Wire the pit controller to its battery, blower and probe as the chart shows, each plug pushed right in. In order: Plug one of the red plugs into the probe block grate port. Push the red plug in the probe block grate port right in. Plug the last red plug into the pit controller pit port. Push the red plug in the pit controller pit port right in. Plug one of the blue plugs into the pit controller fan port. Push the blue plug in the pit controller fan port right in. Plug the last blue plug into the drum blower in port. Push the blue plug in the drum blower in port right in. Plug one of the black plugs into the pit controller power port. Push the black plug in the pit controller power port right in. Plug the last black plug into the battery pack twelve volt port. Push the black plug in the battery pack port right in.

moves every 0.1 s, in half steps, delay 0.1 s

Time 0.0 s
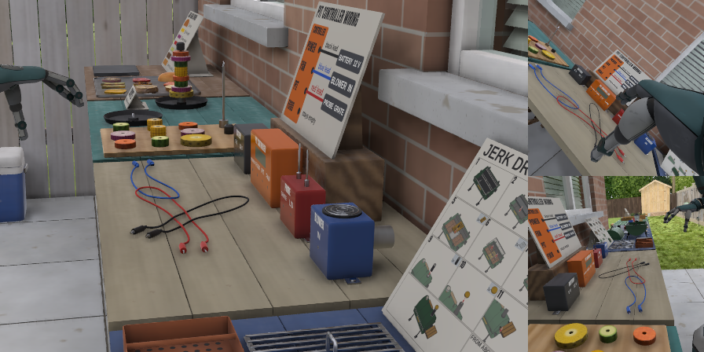C515 R402574615538588529575452546096t515488623i521606624m504606625e388459600

hold
Rm500498500
Ri498500500m500481499
Ri496500500m500456485
Ri495500500m501445462
Rm502458456
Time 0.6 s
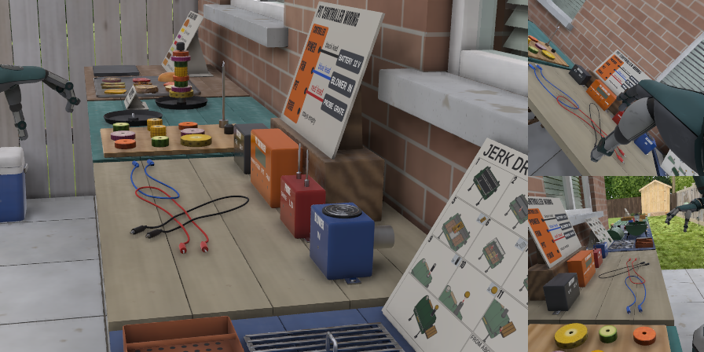C515 R402574615538588529575452546087t515488623i518605624m504573618e388459600

Ri498500500m502482468
hold
Rm500499494
Rt500501500i499499500m500500496
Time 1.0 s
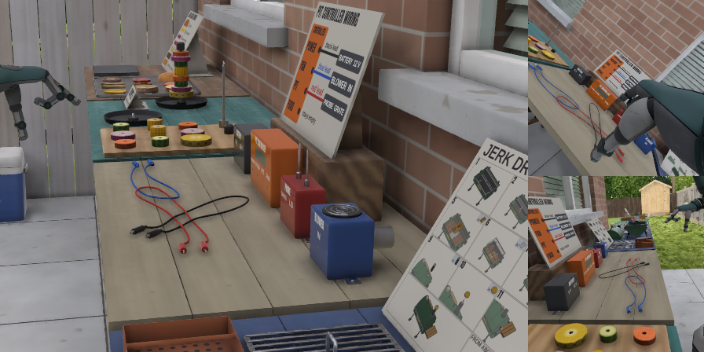C515 R402574615538588529575452546072t515488623i516605624m506544578e388459600

R511502491496502499500t500511501i499489501
R530508476492506500500t500514501m500500498
R551512455486512498500t500514499i500486496
R566514434482516499500t500511493i500487489
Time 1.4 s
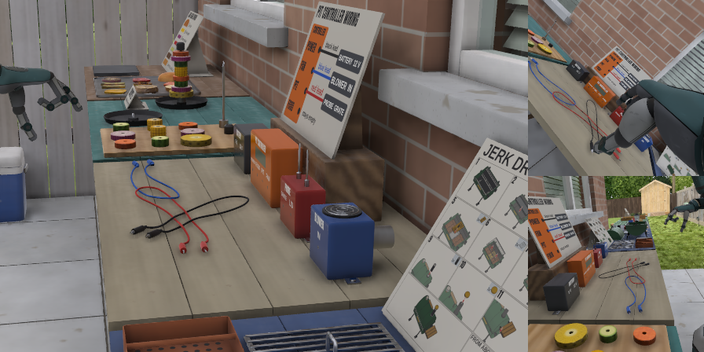C515 R406576611540589524576454545055t515499624i515594625m506544575e389458598

R571516424479518500500t500513485i501486483
R571514417479518500500t500511485i501489487
R567512412479516502500t501511489i502490493
R560510405479516502500t501511495i501490499
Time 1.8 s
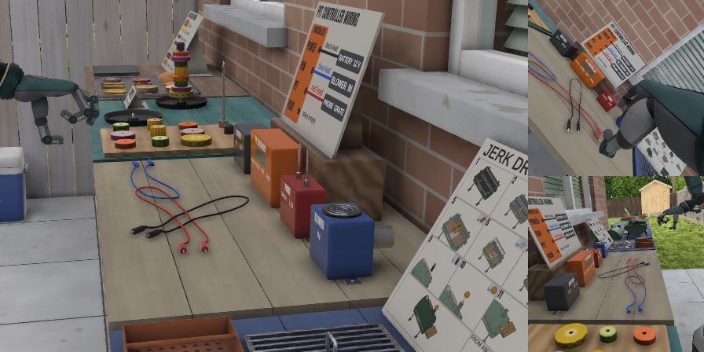C515 R421579595542591505581460542031t516515610i516577608m506544574e394456585

R557508402478516504500t501508498i501495500
R552508399480516504500t500503499i500495500
R546506397480516504500i500496500
R540504395481514507500
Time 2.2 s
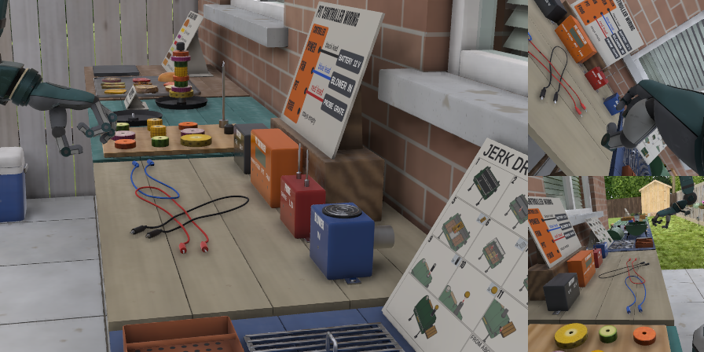C515 R432581574539591487587468538018t516523607i517569608m506544574e397453570

R533502391481514507500t501503500
R528502389483514507500t501504500
R521500389483514509500t501503500
R517498388484514510500t500501499i501497498m500500499
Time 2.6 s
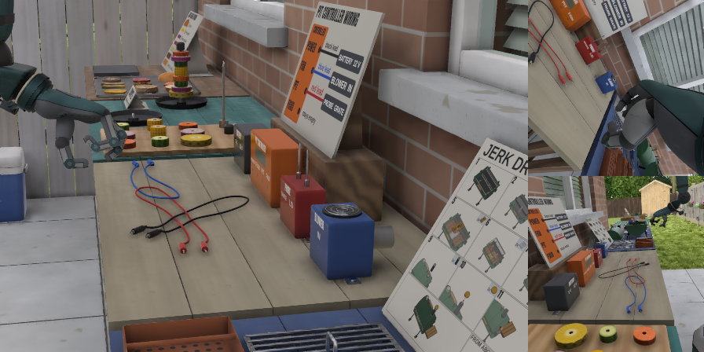C515 R439582551532590471592478532014t517526606i517566608m506544574e397451555

R512496386484514510500t500501500i500500499m500500501
R505496387484512510500t500501500m500500501
R500496398487510509500m500500501
R497496415491510508500
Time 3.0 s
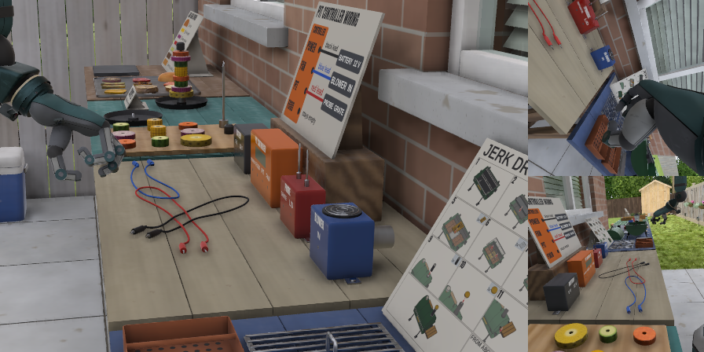C515 R441581527522588459596488525013t517527606i517566607m506543575e394449542

R495496440494506506500
R495498463494504505500
R498498480
R499498489
